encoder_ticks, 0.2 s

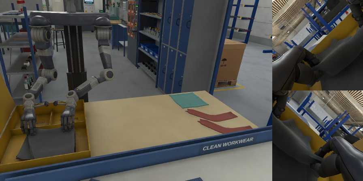R joints 22 -3 0 76 76 -27 -90, 523 -272 87, 53 1 -85, 84 15 53, 3, tips 19 35 124, 23 54 127, 8 52 126, -12 46 120, -28 49 109. L joints -7 25 -67 56 -56 -48 95, 532 -93 88, 53 -5 -84, -82 22 -53, 2, tips 17 -41 124, 22 -59 126, 5 -58 125, -13 -54 122, -27 -53 109. Torso joints 750. Base. Camera 1591 -4 809, -87 28 -41, 29 96 4
2301,2012,2044,2918,2916,1745,1023,3,19,35,124,23,54,127,8,52,126,-12,46,120,-28,49,109,1973,2337,1284,2688,1414,1507,3134,2,17,-41,124,22,-59,126,5,-58,125,-13,-54,122,-27,-53,109,750,0,0,2048

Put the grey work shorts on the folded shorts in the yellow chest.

2305,1996,2049,2916,2932,1740,995,0,21,75,103,18,27,113,5,40,119,-12,43,119,-28,49,109,1979,2331,1257,2688,1422,1495,3147,0,21,-77,103,19,-34,115,5,-48,120,-12,-52,121,-27,-53,109,750,0,0,2048
